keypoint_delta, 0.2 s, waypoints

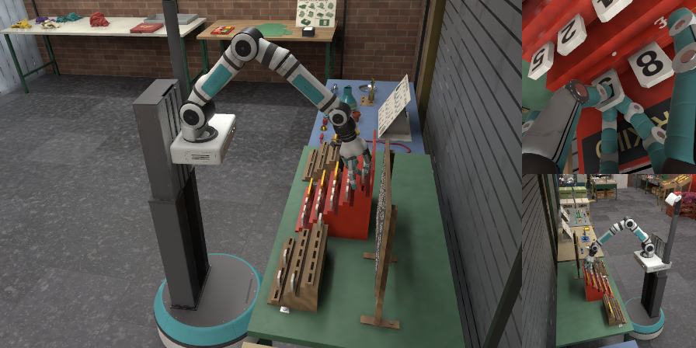R 347 876 1372, 38 92 -9, 90 -39 -21, 6, tips 0 -9 146, 89 -29 145, 6 10 147, -7 10 146, -89 -29 145. Base. Camera 1144, -2 54 84, 100 5 0

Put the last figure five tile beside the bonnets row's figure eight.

R497503500514494498503497501t500512492i500500500m493488491r506490494l500500500 B500500500
